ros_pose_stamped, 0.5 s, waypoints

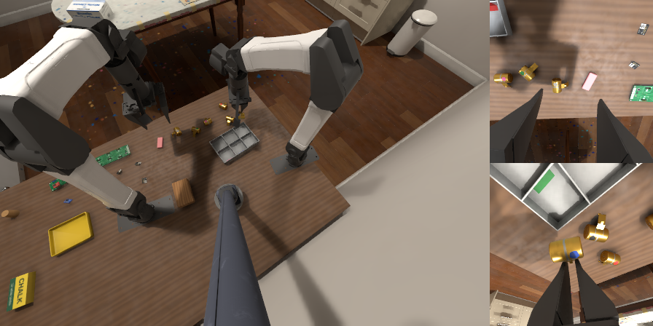R 316 -156 72, 30 -8 -95, 26 97 0, 11. L 301 145 153, -4 1 -100, 2 100 1, 75. Camera -108 -20 619, 34 -13 -93, -35 -94 0
right_pose: {position: {x: 0.3157, y: -0.1556, z: 0.0718}, orientation: {x: 0.130, y: 0.979, z: -0.021, w: 0.154}}
right_gripper: {position: 0.0111}
left_pose: {position: {x: 0.3010, y: 0.1447, z: 0.1532}, orientation: {x: -0.012, y: -1.000, z: -0.004, w: 0.019}}
left_gripper: {position: 0.0750}

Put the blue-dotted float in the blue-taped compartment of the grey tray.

right_pose: {position: {x: 0.2163, y: -0.1127, z: 0.0660}, orientation: {x: -0.089, y: 0.984, z: 0.011, w: 0.155}}
right_gripper: {position: 0.0078}
